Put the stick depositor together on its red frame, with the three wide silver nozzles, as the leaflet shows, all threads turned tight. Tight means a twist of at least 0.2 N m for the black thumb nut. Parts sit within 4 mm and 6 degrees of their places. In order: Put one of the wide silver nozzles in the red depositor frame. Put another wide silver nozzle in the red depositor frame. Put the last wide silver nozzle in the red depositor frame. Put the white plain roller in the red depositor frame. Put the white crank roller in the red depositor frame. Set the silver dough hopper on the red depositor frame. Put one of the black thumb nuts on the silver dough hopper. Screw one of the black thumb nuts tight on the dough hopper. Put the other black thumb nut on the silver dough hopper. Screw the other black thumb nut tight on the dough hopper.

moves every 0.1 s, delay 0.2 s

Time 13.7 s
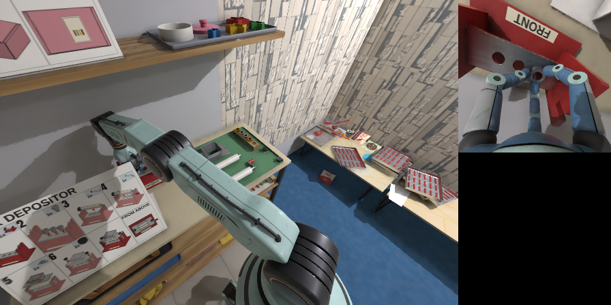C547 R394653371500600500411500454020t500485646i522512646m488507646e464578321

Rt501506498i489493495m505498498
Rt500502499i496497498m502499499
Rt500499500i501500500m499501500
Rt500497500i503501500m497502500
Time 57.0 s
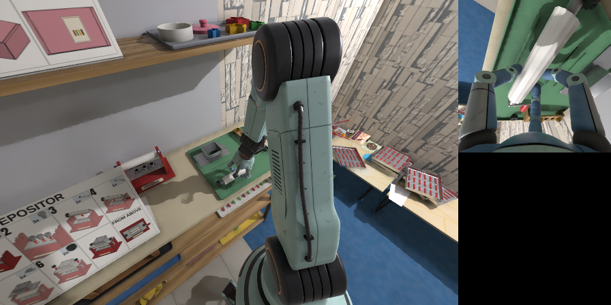C547 R511657374485596522443473578032t500468647i516513644m484512644e524521316

R440480500504501503500i492490495m509489494
R439481500504501503500i495490496m506488495
R438481499504500504500
R438482499504500504500
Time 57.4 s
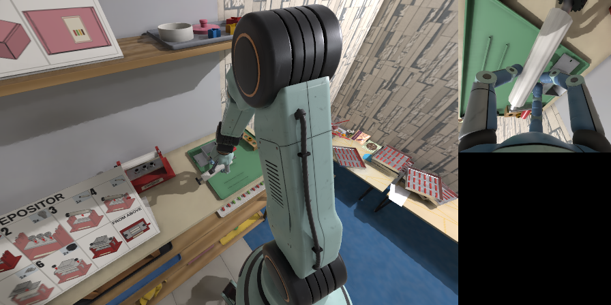C547 R487647374482594528445466576028t500469647i511513642m488514643e517518307

R438483500504501504500
R437484500504501504500i496489496
R437485500504500505500
R438486500504500505500
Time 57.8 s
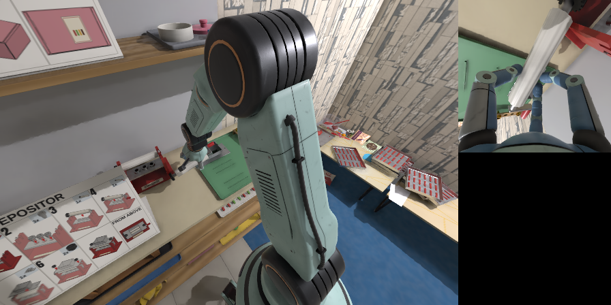C547 R459639373477591534447459574028t500469647i510513642m488514643e509519304

R438487500505500505500
R437488499507500506500i497489496m505487495
R441492499509501506500
R447497499510501506500
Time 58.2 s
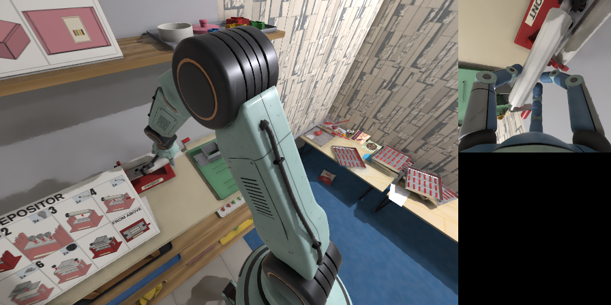C547 R431633373472587540450451571028t500469647i510513642m488514643e499523303

R464504499507501505500
R480508498504500503500i499488497m505486495
R489507498
R496505501t500511497i499499501m502495500
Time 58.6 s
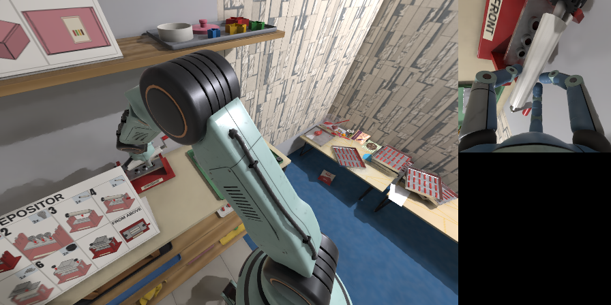C547 R410631373467580549454441566027t500469647i509512641m488514643e489529303

R498504505500500501500t500503500i503505504m495502505
Rt500499501i507508505m490507507
Rt500499501
R498505506
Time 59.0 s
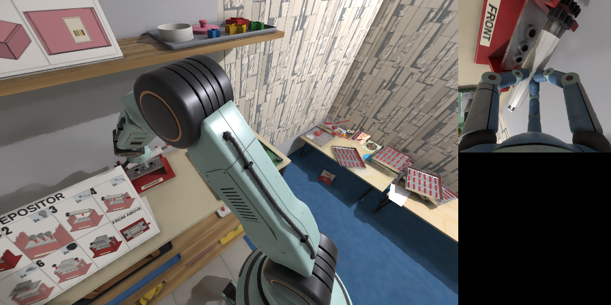C547 R407632372465579551455438564007t500481644i509502640m494503638e487530304

R495504510500498500500
R492504514500496501500
R491506515500496501500
R491509515500497501500m498501501
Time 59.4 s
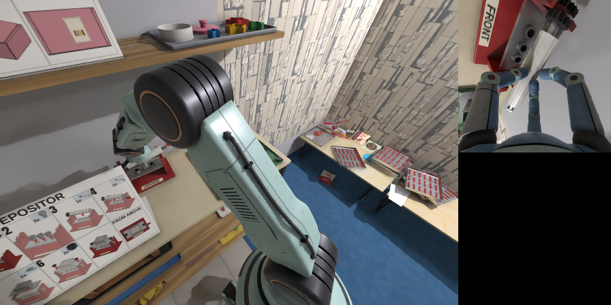C547 R406631372465579551454438564017t500477645i515509644m491505640e487530304

R491510514
hold
hold
hold
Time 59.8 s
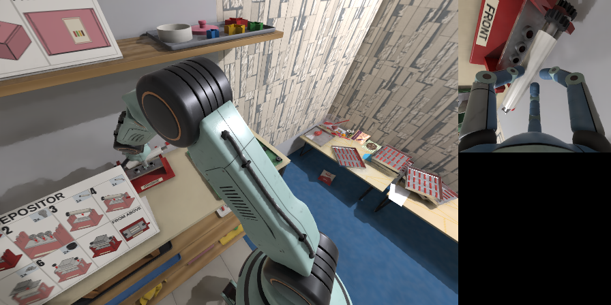C546 R404632374463580548451439563026t500473645i515509644m484509644e486531306

R494505511
Ri502493500m501498499
Rm502497499
Ri504490500
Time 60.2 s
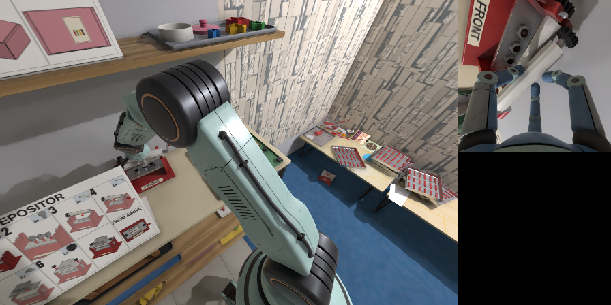C547 R403633375462579548452438563029t500472647i512517643m484511645e486532306

hold
hold
hold
hold
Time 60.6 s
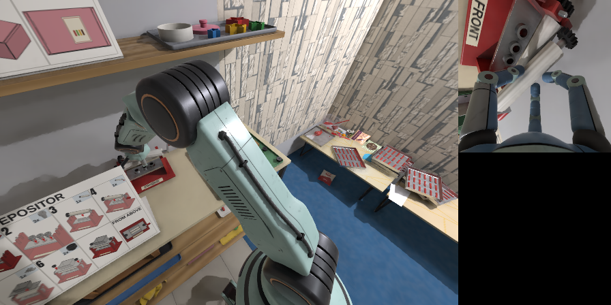C547 R403633375461578549453438562029t500472647i512517643m484511645e486532306

Rt500506498i501497500m502498499
Rt500502499m501499499
Rt500499500i501500500m499501500
Rt500496500i503501500m497501500
Rt500494500i505502500m495502500
Rt500487500i519507502m483508501
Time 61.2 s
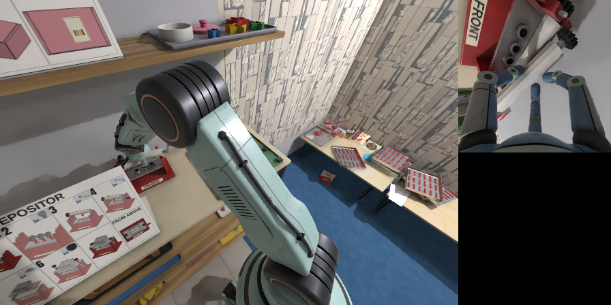C547 R403633375461578549453438562030t500472646i512517643m484512644e486532306

Rt500488500i522507503m483508502
Rt500495500i523507503m488506502
R501500500i513498502m495502501
Ri503495501
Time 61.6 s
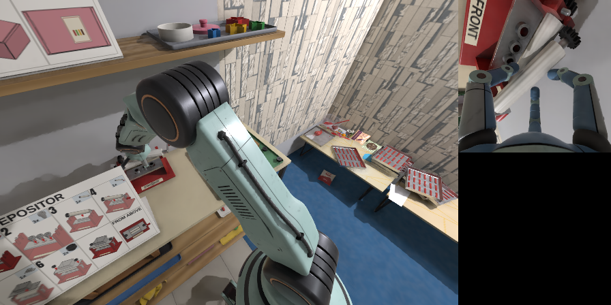C547 R403634376462578549452438562055t500460647i525523645m471517645e486533306

Rt500502500i497494500
Rt500501500i496494500
hold
Ri497494499
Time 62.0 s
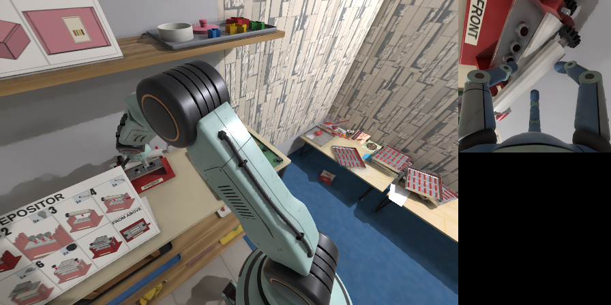C547 R403633376461578549452438562065t500460647i537524647m466520646e486533306

R500500500i497495499
R501499501499504499500
R502498501498508498500
R502499501498510497500i499496500
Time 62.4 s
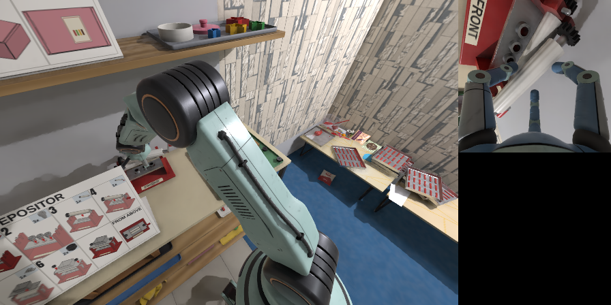C547 R403633376462578549452438562062t500461647i534521647m466519646e486533306

R501501502498511497500i500499500
R501502502498512497500i501500500
R502502502498512497500i501501500
R502502502498511497500i501502500
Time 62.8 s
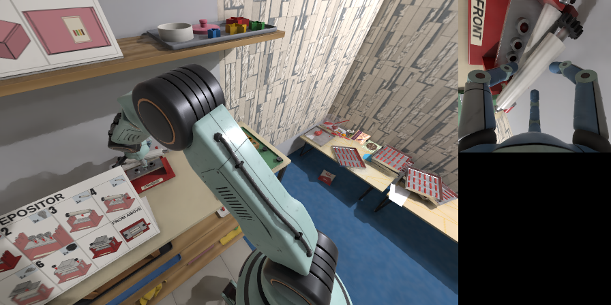C547 R404633377471581551460442570060t500461647i532517646m466519646e484534306

R502502502499510498500
R503502503498507499500i501502500
R505503504497504500500
R506503504497503500500
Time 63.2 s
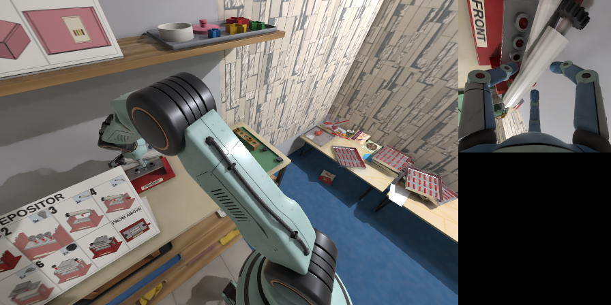C547 R406634378483583552470445578061t500461647i533518646m466519646e480537306

R505502504498502500500
R504501503498502501500
R503501502
R502501501499501500500
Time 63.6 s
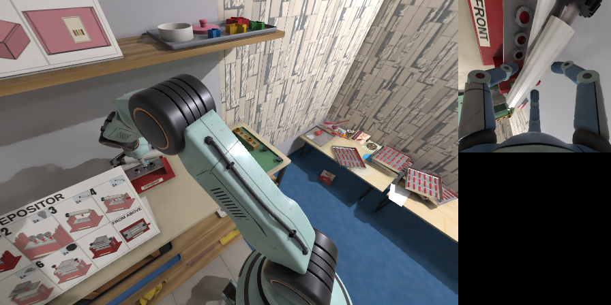C547 R408635379486586550474448582062t500461647i534519646m466519646e480538307

hold
hold
hold
R500499499500498500500t500512500i490495500m510494500
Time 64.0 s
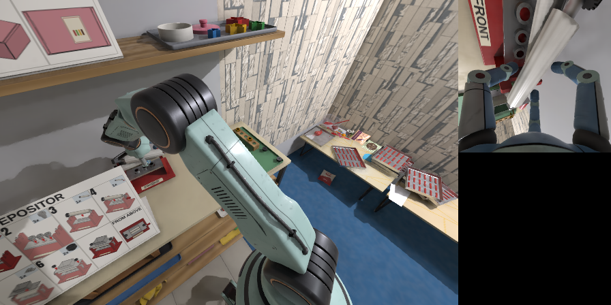C547 R409636380486586549476449583062t500461647i534519646m466519646e481538308

R500498498
R500497498499498500500t500512500i490494500m510494500
R500498498499498501500t500499499i490494500m510494500
Rt500506498i497497499m504497499
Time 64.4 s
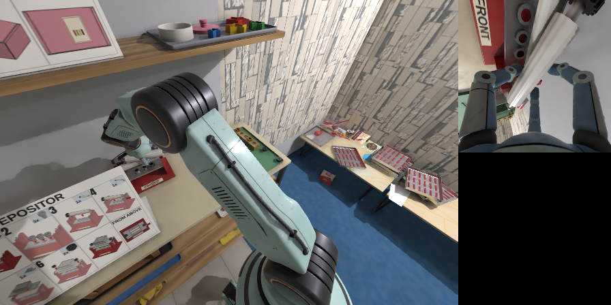C547 R409635379485586548474449582048t500468647i528516646m472516647e481538308

Rt500513495i491493495m509493495
Rt500520493i485490491m516490490
R500499500t500520493i484489491m517489490
Rt500521492i487489493m514488492
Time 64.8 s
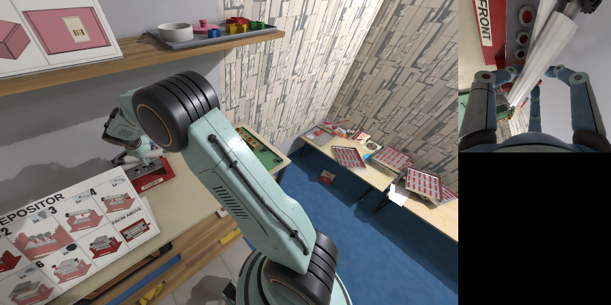C547 R409635379484587547473450582038t500469647i521514645m479514646e482537308

Ri493490496m507489496
Ri495489497m504488497
Rm503488497
hold
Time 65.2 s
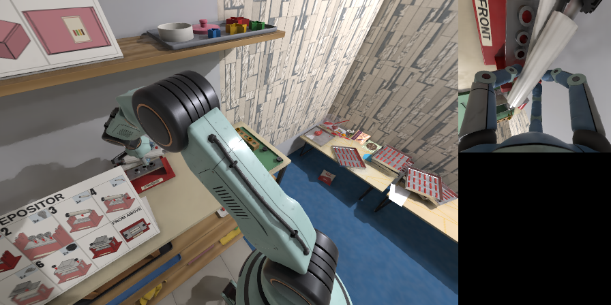C547 R409635379484587547473450582030t500469647i514513643m487513643e482537308

Ri496488496m503487496
hold
hold
Ri491490494m509490494
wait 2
R501499499
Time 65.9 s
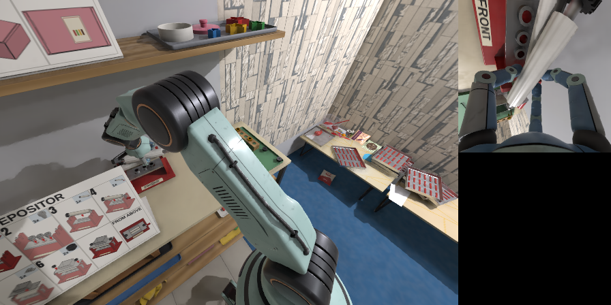C547 R409635379484587547473450582030t500469647i514513643m486513643e482537308

hold
hold
hold
R500491500
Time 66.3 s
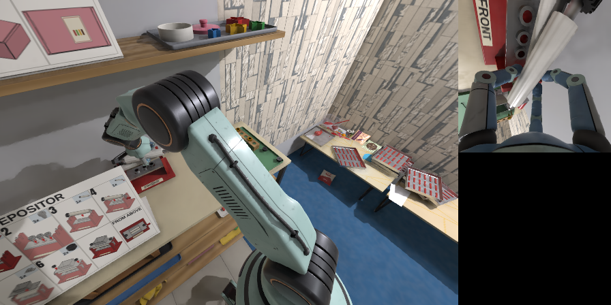C547 R409635379484587547473450582029t500469647i513513643m487513643e482537308

R500484499500499500500
R498483497502496501500
R497488494503493501500
R497494493503491502500
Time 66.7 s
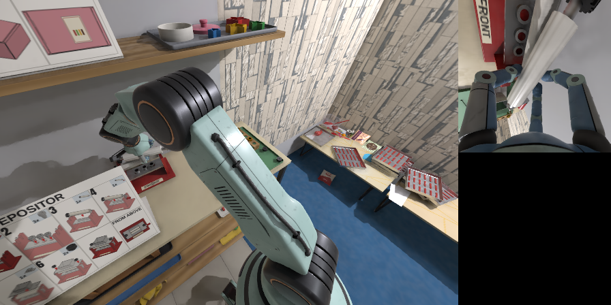C547 R409631379483586548472449582029t500469647i513513643m488513643e483535307

R497498493504491503500i494490495m507488495
R497500493504491503500
R496500493505491502500
R496501493505492502500
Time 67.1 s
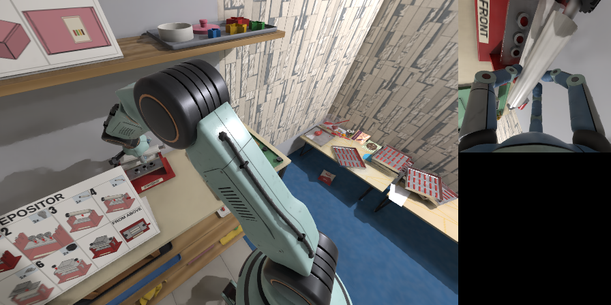C547 R407629376475583550465445575029t500469647i513513643m488513643e486532304

R496503494505492502500
R498508496503494502500
R500511497501497501500
R500508499
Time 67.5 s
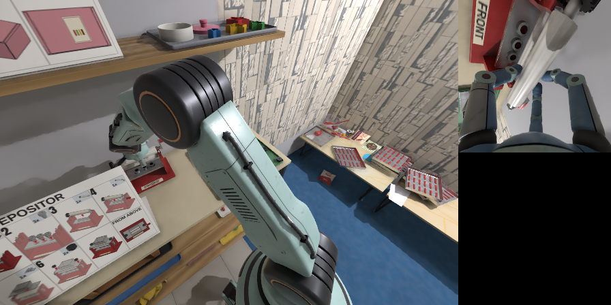C547 R405630373465578552457438565029t500469647i513513643m488513643e487530303

hold
hold
Ri494489495m506487495
hold
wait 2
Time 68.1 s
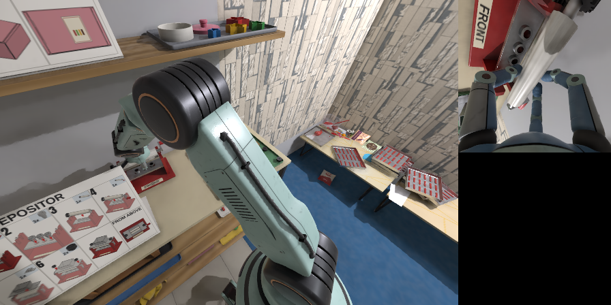C547 R405633372464578552456437564029t500469647i513513643m488513643e486531304

R501500500
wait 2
R500499500
hold
R500502500i495489496m505487495
R500508499500500501500
R500511499499500502500
R501511500
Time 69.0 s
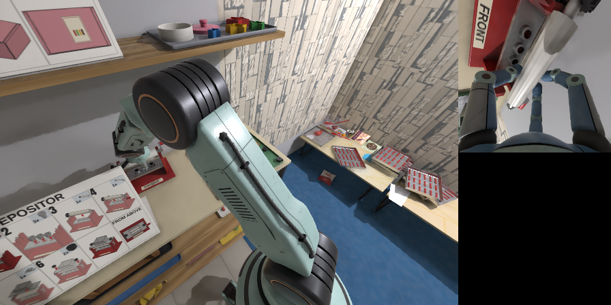C547 R405633373464578552456437564029t500469647i513513643m488513643e486531304

R501510500
R500511499
R500512499
R500512501
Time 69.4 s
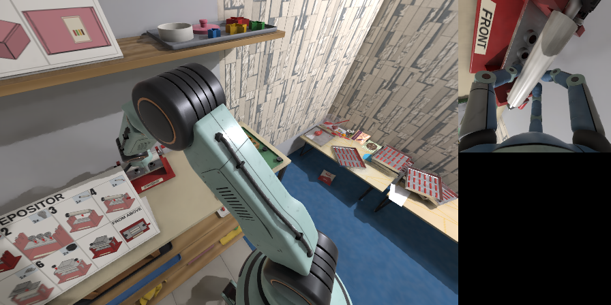C547 R405638372463578551457437565029t500469647i513513643m487513643e485533305

R500508501
hold
hold
hold
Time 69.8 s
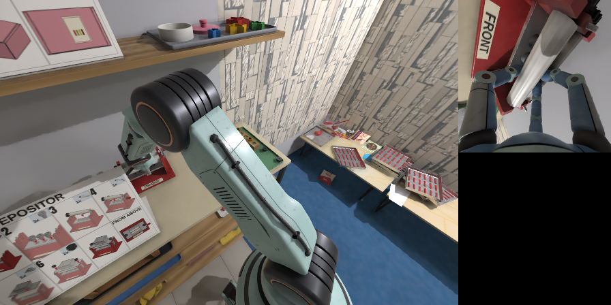C547 R405643372463578551457437565029t500468647i513512643m488512642e483535307

R499501501t500511497i498495498m503495498
Rt500501500i499500500m501500500
Rt500498500i502501500m498501500
Rt500497499i504502500m496502500
Rt500495499i513506502m487506502
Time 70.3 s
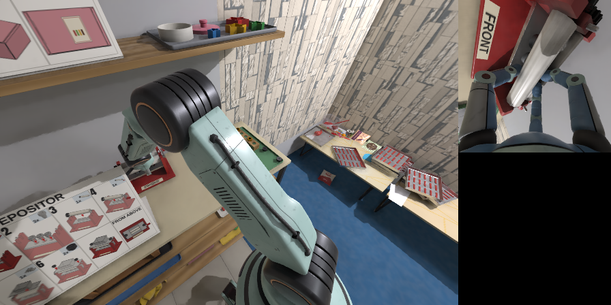C547 R405643372463578551457437565029t500467648i513512643m488512642e482536307

R500501500t500495499i518507504m481507504
Ri520507505m479507505
Rt500502500i519506504m480506505
Rt500504500i516504503m482505504
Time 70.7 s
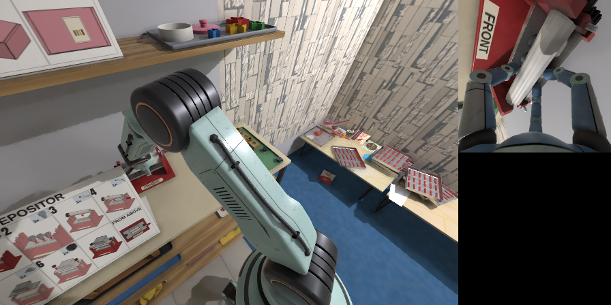C547 R405643373463578551457437565039t500462647i518515643m483515642e483535307

Ri512503502m485504503
Rm486504503
Ri504501501
Ri501501501
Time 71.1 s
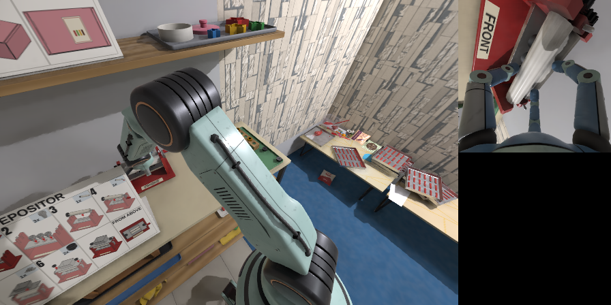C547 R405642372463577551457437565061t500463647i537520647m468518646e483535307

R503501501t500485500i513508499m476512500
R508493497499499499500t500469499i525516497m464520497
R515487497498497497500t500469499i523515498m460524492
R521485500498495495500t500480499i511509499m487510497
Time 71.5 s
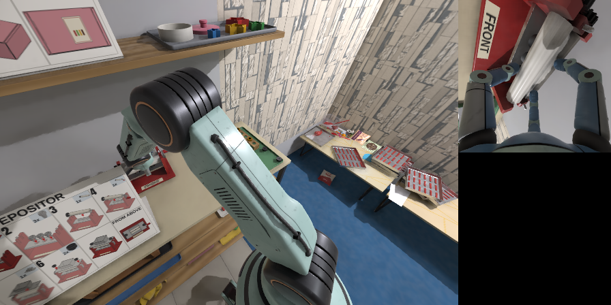C547 R405642372463577551457437564071t500461647i542522648m460521647e483535306

R523487503497493493500t500493500i501502500m504500501
R523488506497492492500m513495504
R524490508497491492500
R527493512498489492500m505498501
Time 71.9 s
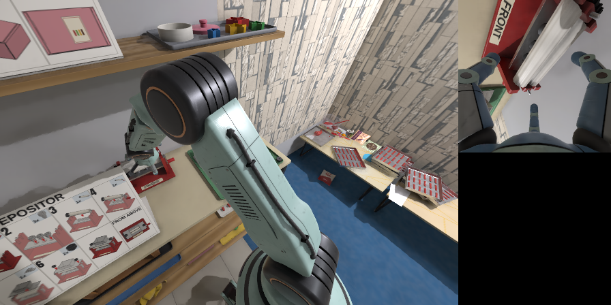C547 R413636372465581547449441563130t500431646i562536646m431539644e490529305

R531496517498487490500
R534497522499486489500m501499500
R537501528499484489500
R542507534500481488500
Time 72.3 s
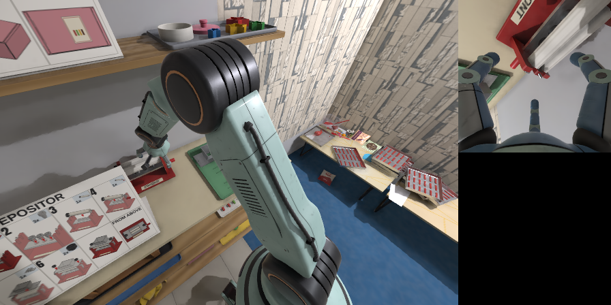C547 R426633378469586540433450555123t500430647i560535646m440535646e497526306

R545511537501479488500
R547513537500478488500
R548514536499477488500
R549516535499477488500
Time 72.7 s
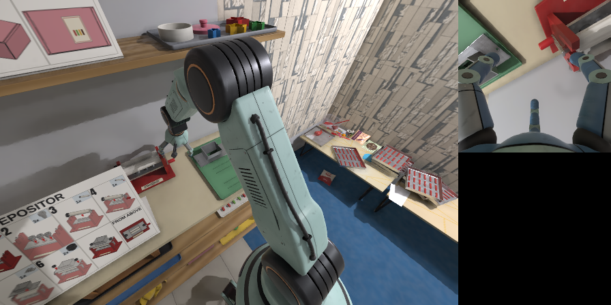C547 R444635392475591533413464533122t500431647i560535646m440534646e502527314

R547517532499479489500
R544516530498480491500
R534515523499484493500
R521516514499491496500
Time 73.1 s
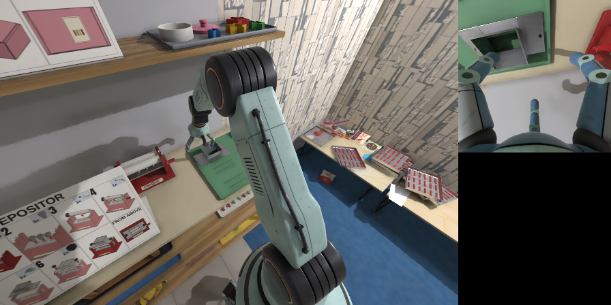C547 R466642407482595524402481503122t500431647i560535646m440534646e507534326

R509512505500496498500
R502505501
hold
hold
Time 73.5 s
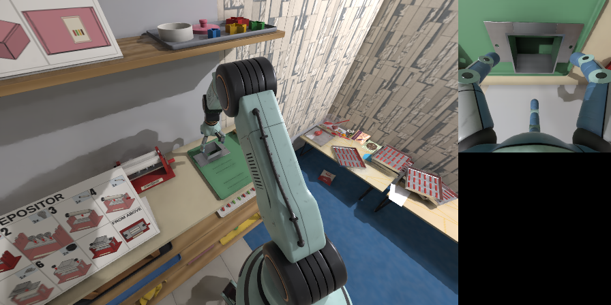C547 R476649413485597519402487487122t500431647i560535646m440534646e510539333

R498507502500502500500
R497514504500503500500
R496519505
R497520504500501500500
